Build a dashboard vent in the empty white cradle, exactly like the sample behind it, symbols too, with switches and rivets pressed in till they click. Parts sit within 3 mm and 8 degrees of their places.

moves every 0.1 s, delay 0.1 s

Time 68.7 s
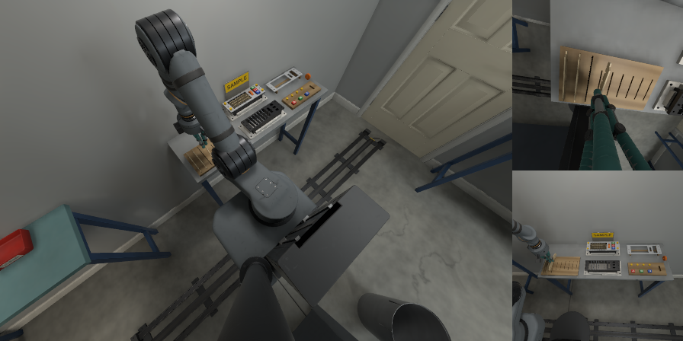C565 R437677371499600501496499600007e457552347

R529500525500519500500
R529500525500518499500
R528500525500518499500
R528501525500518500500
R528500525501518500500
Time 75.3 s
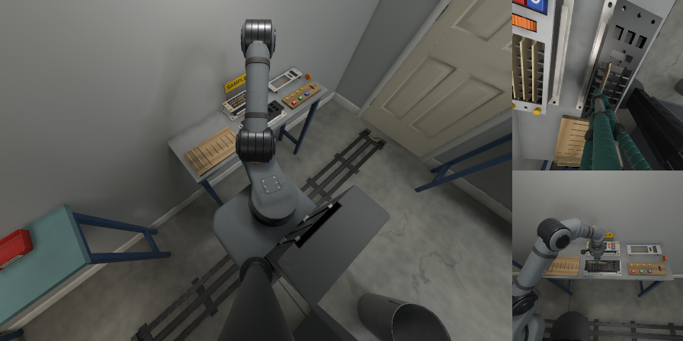C565 R501682427496600497598505518007e503571384

R500502499
R500502498500500499500
R501502499
hold
R501502500
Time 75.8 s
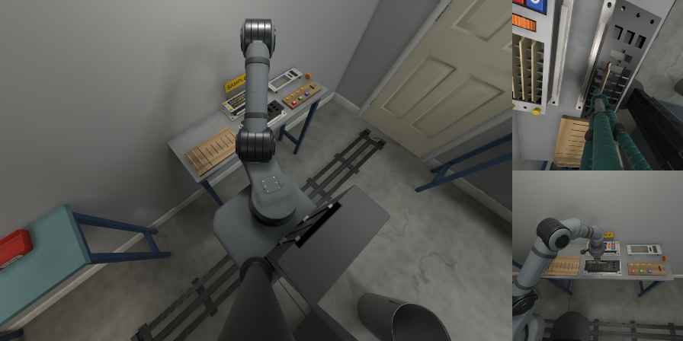C565 R501682427497600497598504518007e503570384

R501502501
hold
R500502501
hold
hold
R500502500
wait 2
R500501500
R500499500
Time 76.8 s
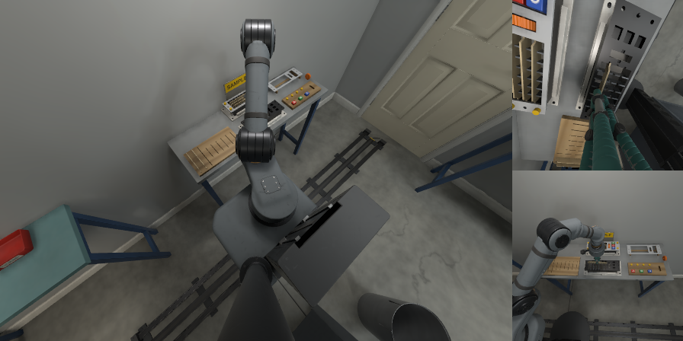C565 R501682427497600497598504518007e503571384

hold
hold
hold
hold
R500502501
R500504500
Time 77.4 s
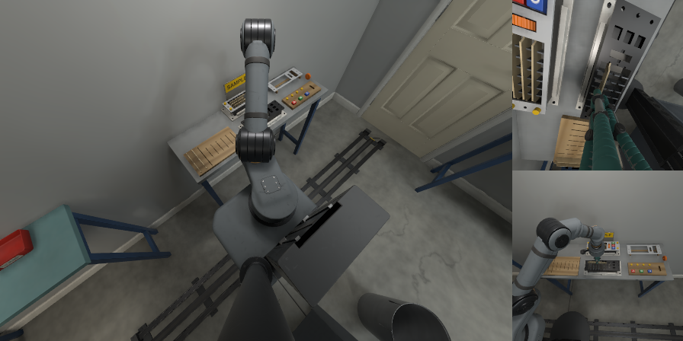C565 R501682427497600497598504518007e502570383

R500505500
R500500500
hold
hold
hold
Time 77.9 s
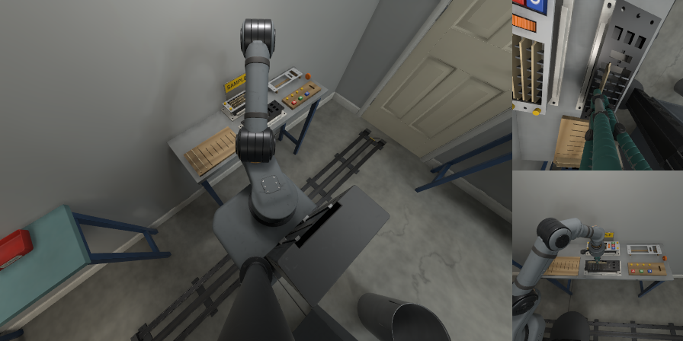C565 R501682427497600497598504518007e503570383

hold
hold
R500501499
R499502498
R500502498
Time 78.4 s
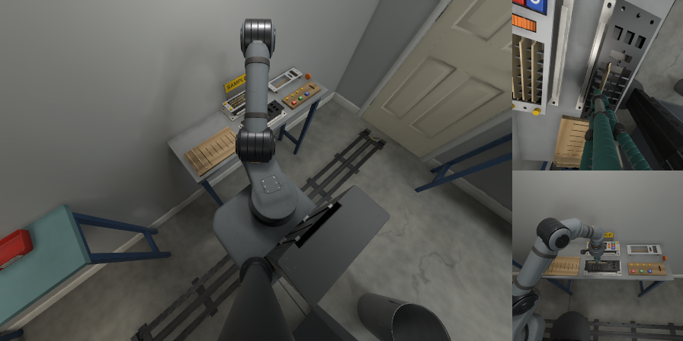C565 R501682427497600497598504518007e502570384

hold
R501502499
R501502500
R501502501
hold
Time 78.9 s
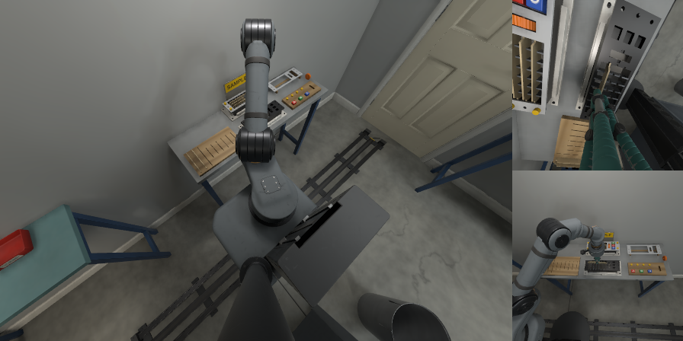C565 R501682427497600497598504518007e503570384

R500502501
R499502501
R498502501
R498502500
R498502499
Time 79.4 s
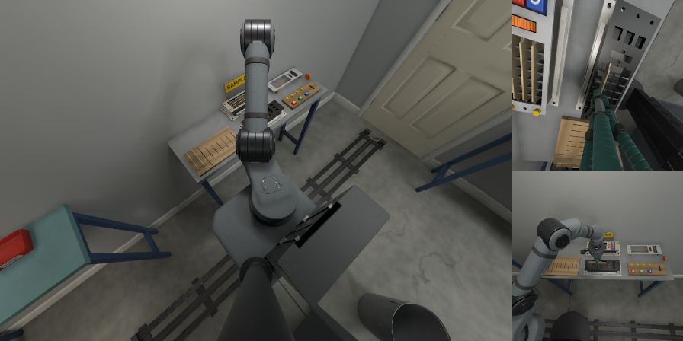C565 R501682427497600497598503518007e502571384

R498502498
R499502498
hold
R500502498
R500502499
hold
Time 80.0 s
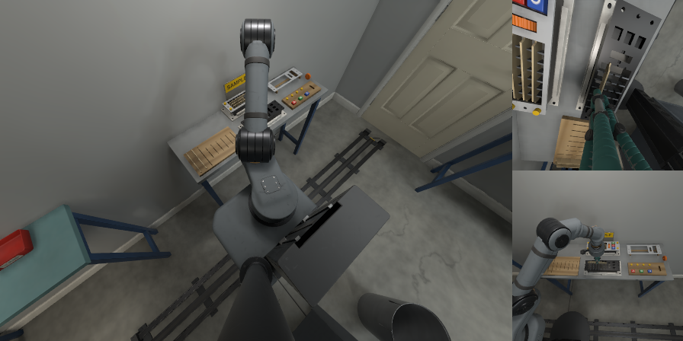C565 R501682427497600498598504518007e502570383

hold
hold
R499500499
hold
hold
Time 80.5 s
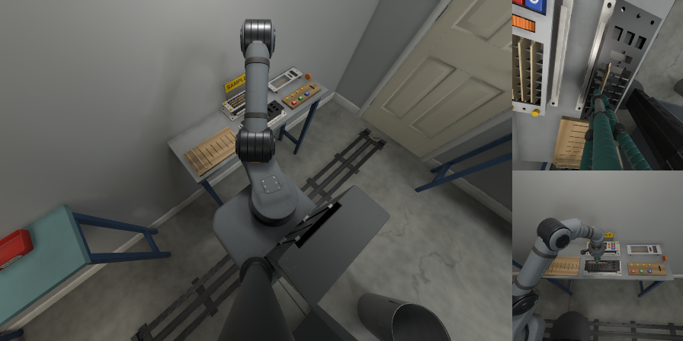C565 R501682427497600497598503518007e502571384

R499501499
R499503499
R499504499
R499505499
R499505499
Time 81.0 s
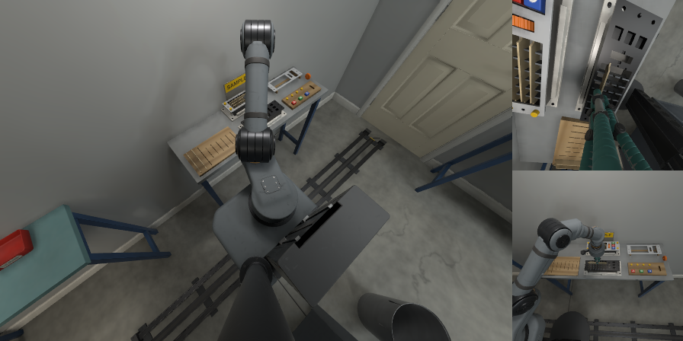C565 R501683427497600497598503518007e502571384

R500499500
R499498500
hold
hold
hold
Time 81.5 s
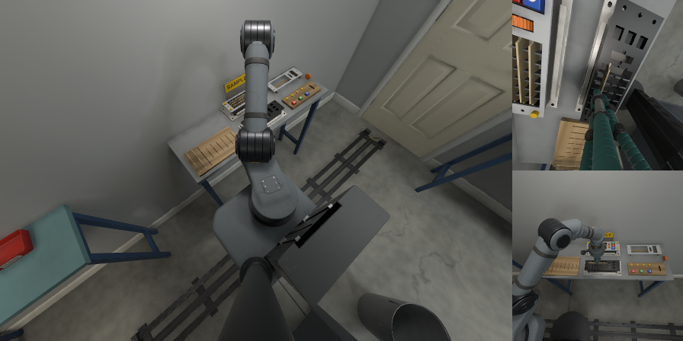C565 R501684427497600497598503518007e502571384

hold
R498500499
R497501498
hold
R499501497
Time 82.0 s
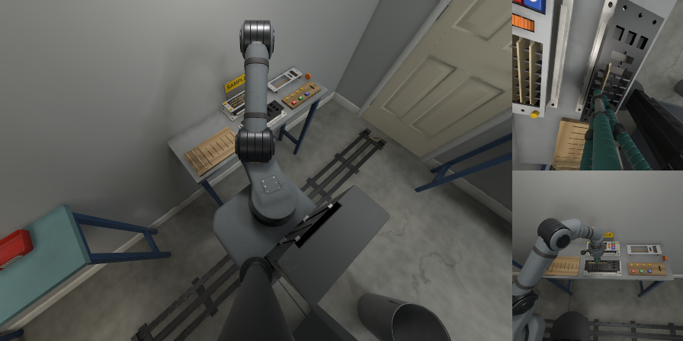C565 R501684427497600498598503519007e502571384

R500501497499500501500
hold
R501500498
R501500499
R500500500
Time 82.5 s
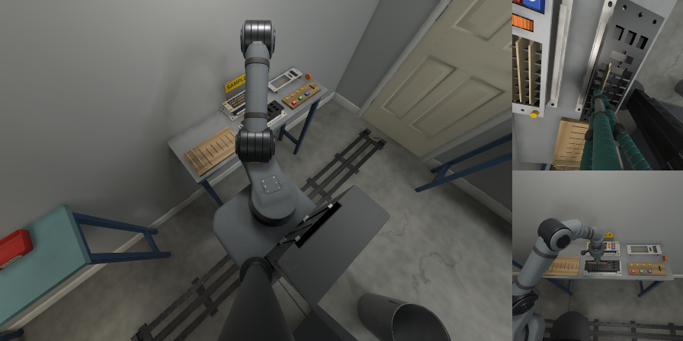C565 R501684427497600497598504518007e502571384

R500500501
R499500502
R498500502
R498500500
R497501499
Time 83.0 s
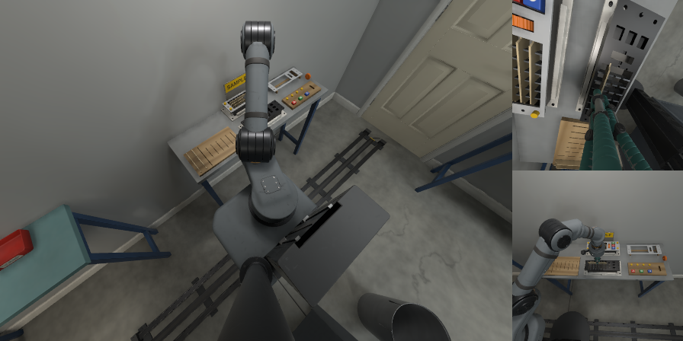C565 R501684427497600496598504518007e502572385

hold
R498500498
R499500498
hold
R500500499
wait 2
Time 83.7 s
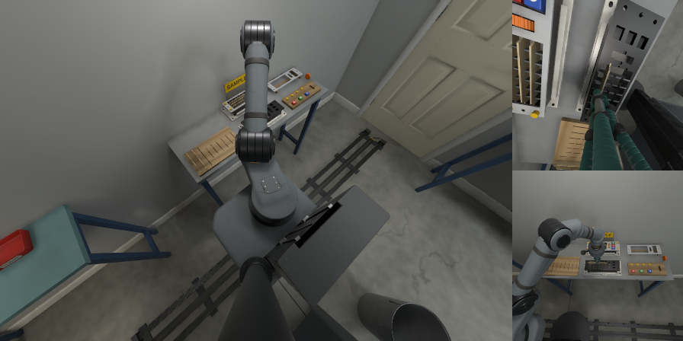C565 R501684427497600497598504518007e502572384

R499501499
R499503499
R499504498500500500510
R500504498500500500505
R500499501
hold
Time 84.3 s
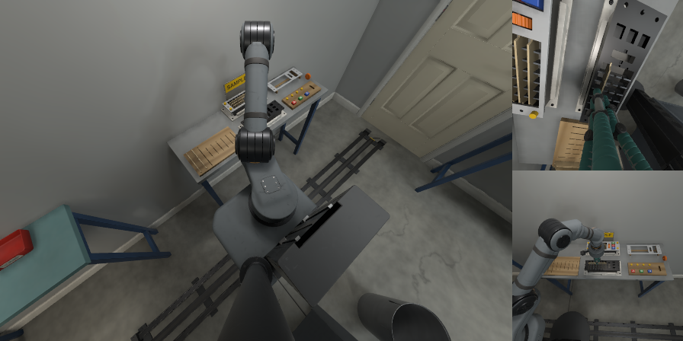C565 R501685427497600497598503519013e502572384

hold
R500500500
hold
hold
R500501498500500500488
R501502496
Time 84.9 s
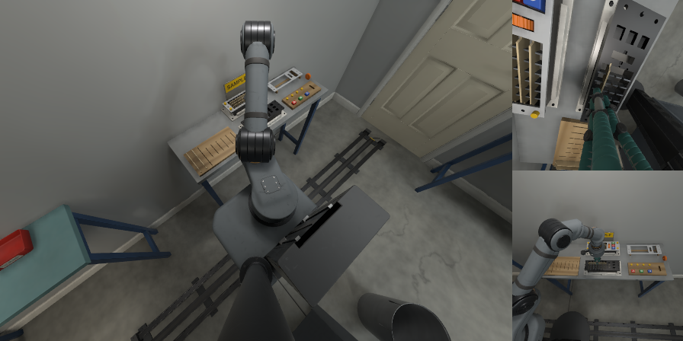C565 R501684427497600497598504518013e502572384

R502501498
R502500501
R501500502
R500501502
R499500502
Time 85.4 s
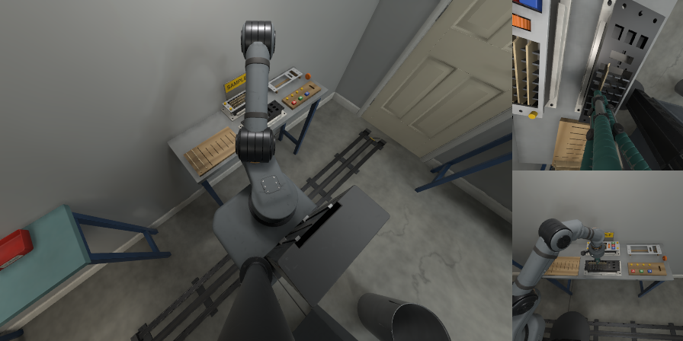C565 R501685427497600497598504518002e503572384

R498500502
R497500501
R497500499
R498500498
R499500498
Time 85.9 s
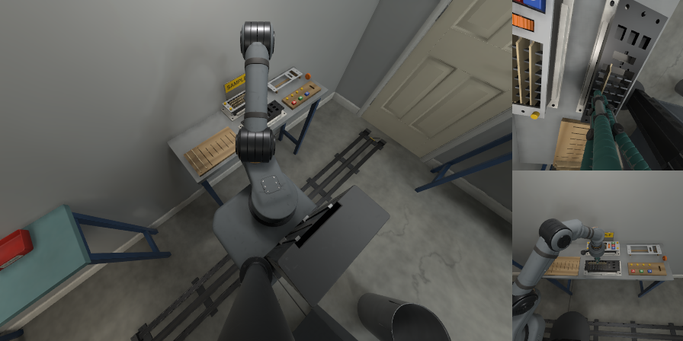C565 R500685427497600497598504518002e502572385

R500500498
R501500498
R502500498
R503500499
R502500501
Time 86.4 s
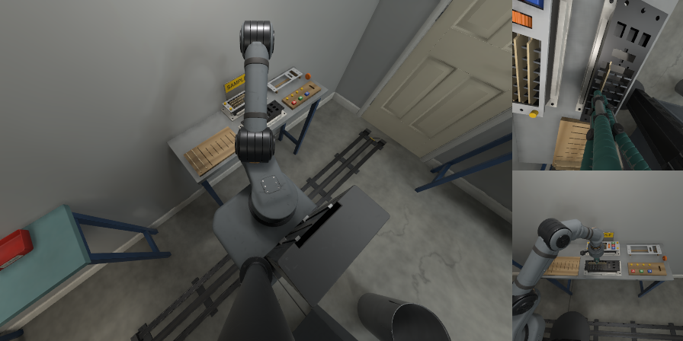C565 R500685426497600497598504518002e502572384

R500500502
R499500502
hold
hold
hold
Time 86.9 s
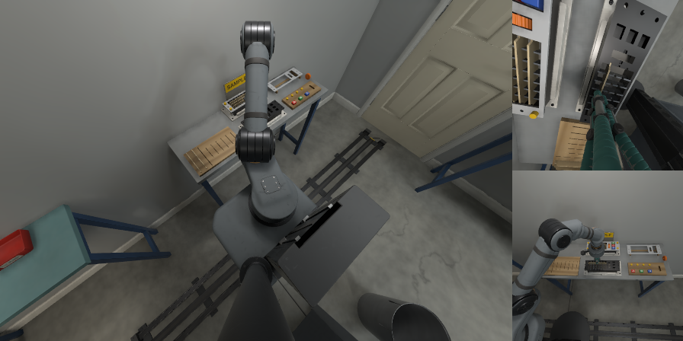C565 R501685427497600497598504518002e502572385

R500501500
R500502500
R500502500500500500510
R500503500
R500500500
hold
R500501501
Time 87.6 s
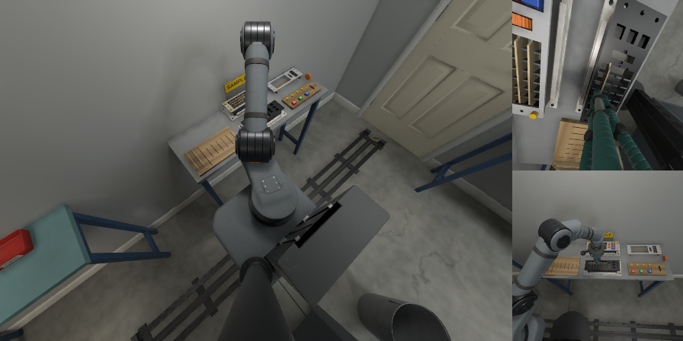C565 R501685427497600497598504518012e502572385

hold
hold
hold
R501502501500500501488
R502503503
R501503503
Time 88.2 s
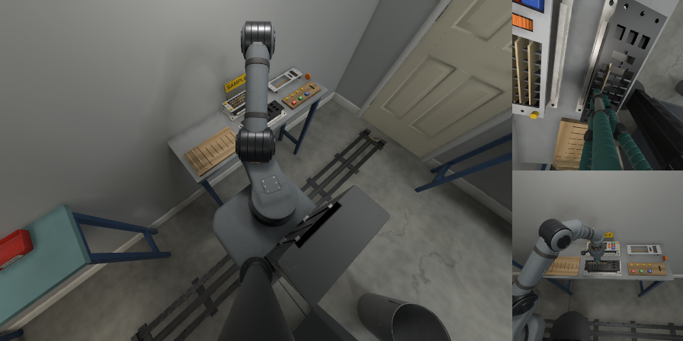C565 R501685427496600497598504518011e503572385

R498502502
R497502501
R496502500
R496502499
R496502498500500500500
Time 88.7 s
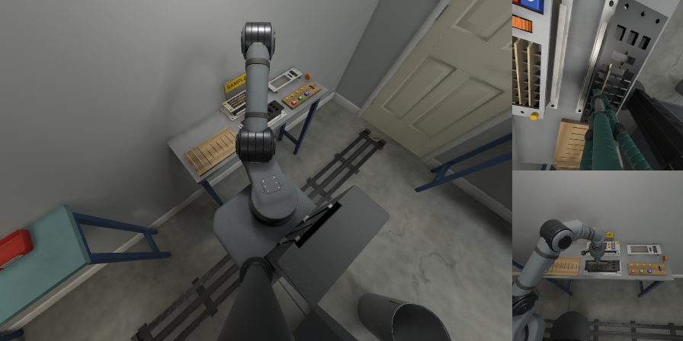C565 R501685427496600497598504518008e502573385

R498502497
R499502497
R500502497
R501502497
R502502499
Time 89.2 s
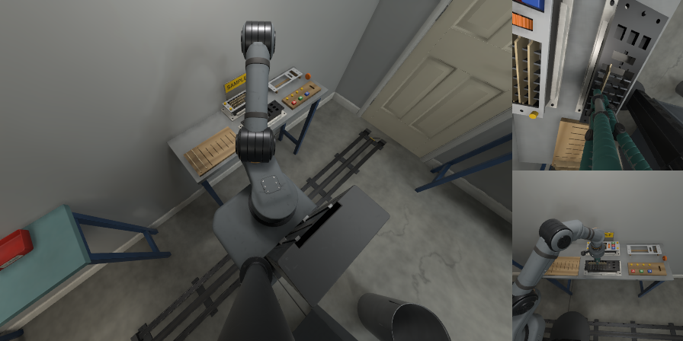C565 R501685427496600498598504519007e503572385

R502502500
R501502502
R500502503
R499502501
R498502500
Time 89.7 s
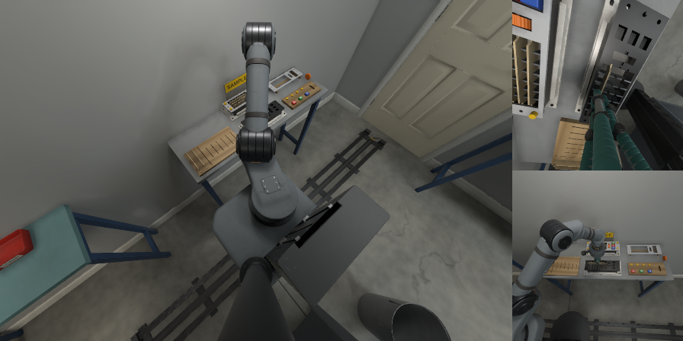C565 R501685427496600496598505519007e503573386

hold
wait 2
R498500500
R498499500
hold
R499499500
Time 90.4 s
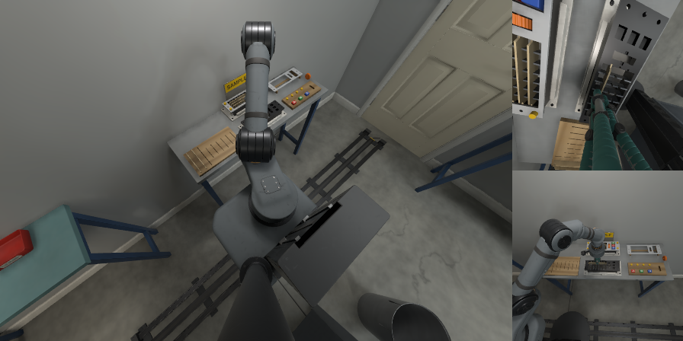C565 R501685427496600497598504519007e503572385

hold
hold
R499500500
R499501500500501500510
R499502500500501500506
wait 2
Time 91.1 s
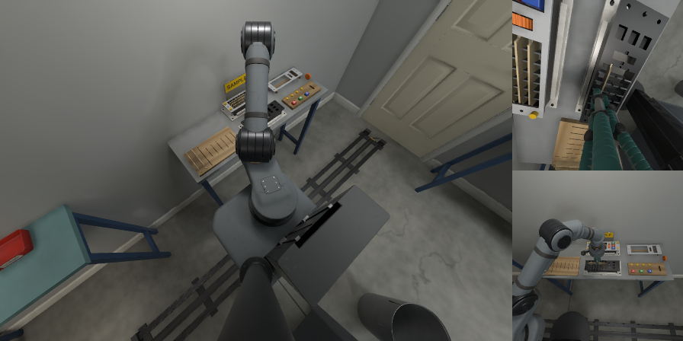C565 R501685427496600497598504519012e502572385

R500502500
hold
hold
R500494500
R497487498500498500506
R487487488500492500500
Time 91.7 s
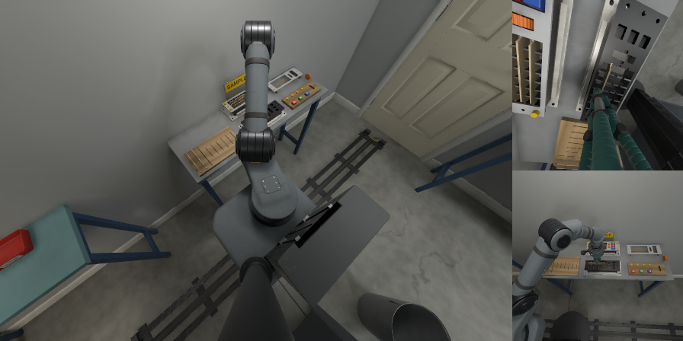C565 R500683427496600497598504519013e502572384

R476493478500486500500
R469497473501482500500
R468499472501481500500
R469500472500481500500
R470500472500482500500
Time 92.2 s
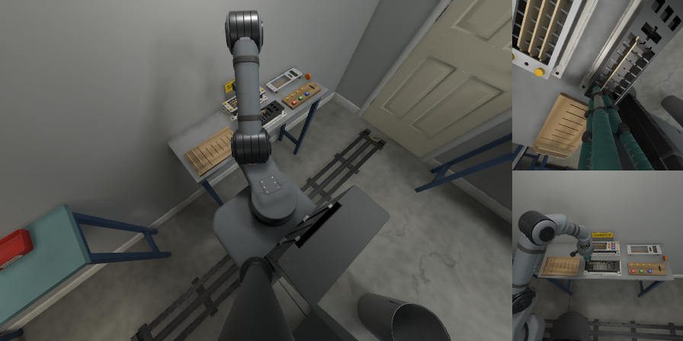C565 R487681414497600498589504546019e494564377

R469500472500482500500
R468500472500481500500
R468500472500481500500
R469500472500482500500
R469500473500482500500
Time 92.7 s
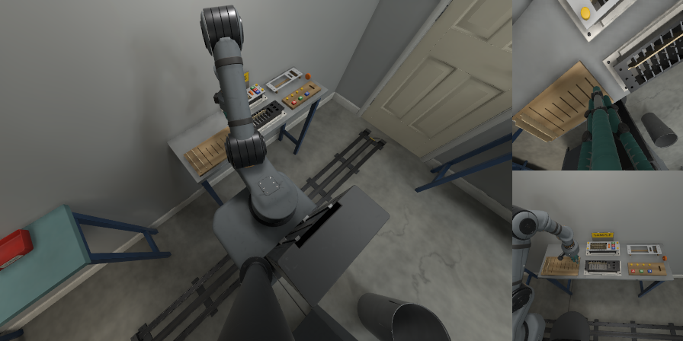C565 R471681401498600498570503571019e481559369

R469500473500482500500
R469500472500481500500
R469500471500481500500
R469500472500482500500
R469500473500482500500
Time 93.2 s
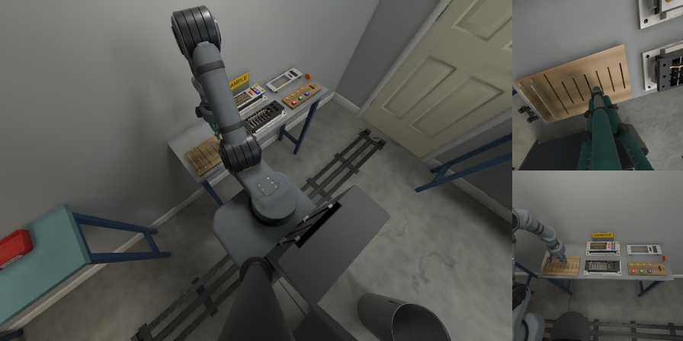C565 R452681384499600499538502593019e468556360

R469500473501482500500
R469500472501482500500
R469500473500482500500
R469500473500482500500
R470503474500482501500
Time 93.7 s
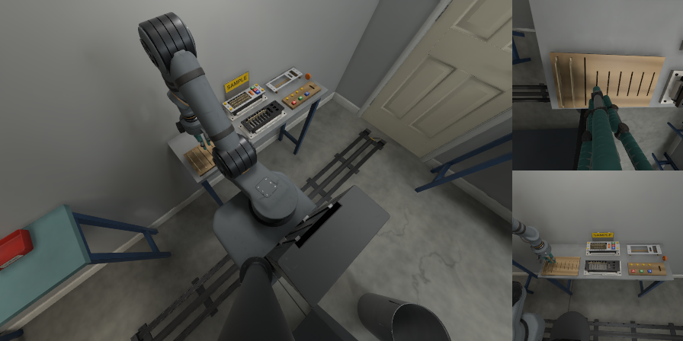C565 R435681369500600500504500600019e455555349

R473508476500484501500
R480516482500488500500
R488521489500493500500
R495519496500497501500
R499512499500499501500
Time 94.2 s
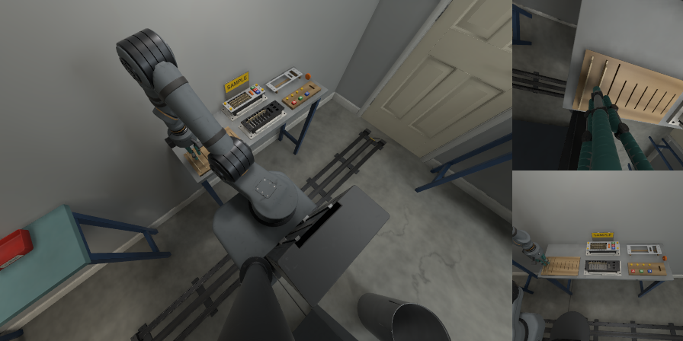C565 R425688359500600500482500598019e444559344

R500505500
R500501500
hold
hold
hold
R500504500
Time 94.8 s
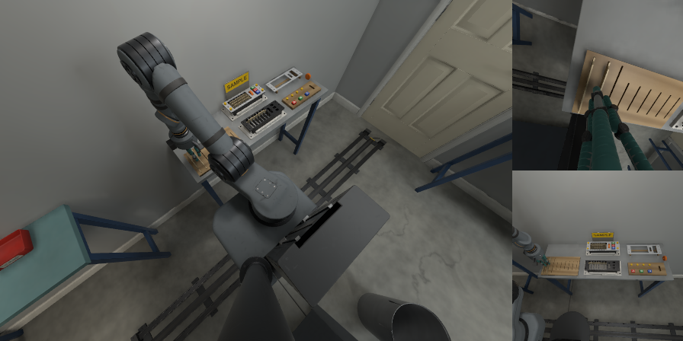C565 R424690359499600500481500598019e442561345

R500508500
R499509500
R500507500500500500481
R500505500
hold
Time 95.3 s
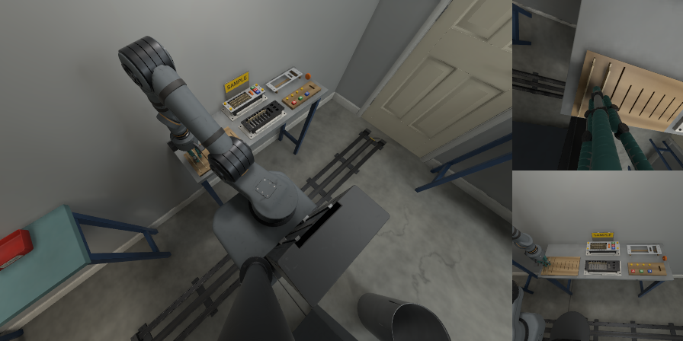C565 R424694359500600500481500598019e440564346

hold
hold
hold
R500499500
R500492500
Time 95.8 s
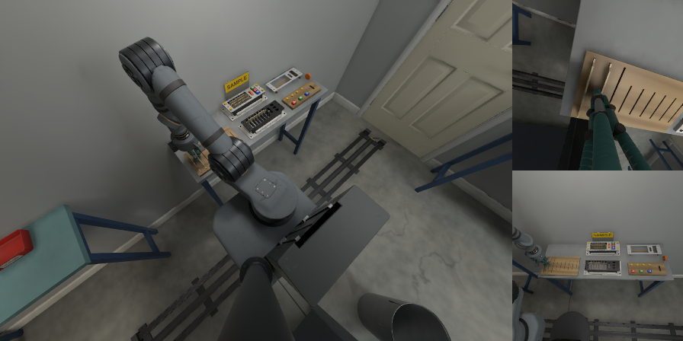C565 R424694359500600500481500598008e440565346

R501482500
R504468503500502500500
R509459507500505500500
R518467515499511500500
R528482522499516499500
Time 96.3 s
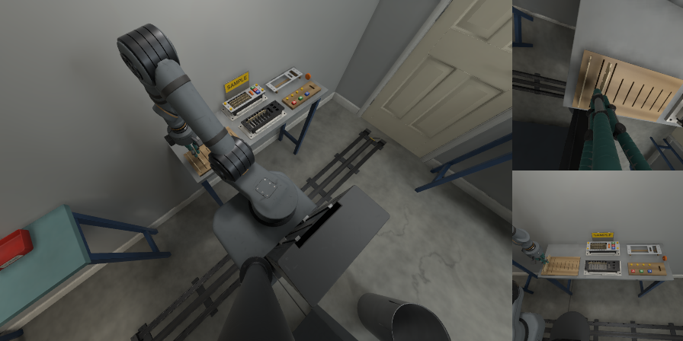C565 R426681361499600501485499599009e448555342

R533494526499518499500
R532498527500519500500
R532500526500519500500
R533500526500519499500
R532500526500518499500
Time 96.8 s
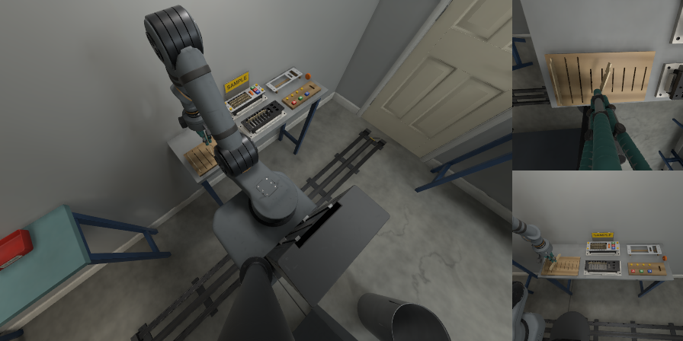C565 R443676374499600500518500598008e461552350

R532500526501518500500
R533500526501519500500
R532500525500518500500
R532500526500518499500
R532500526500519499500
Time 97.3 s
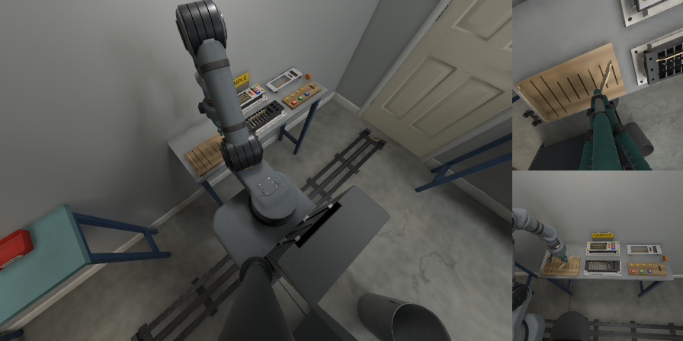C565 R460676388499600500550501586007e473553359

R532500526501519499500
R532500526501518500500
R532500526501518500500
R533500527500519500500
R533500527500519500500
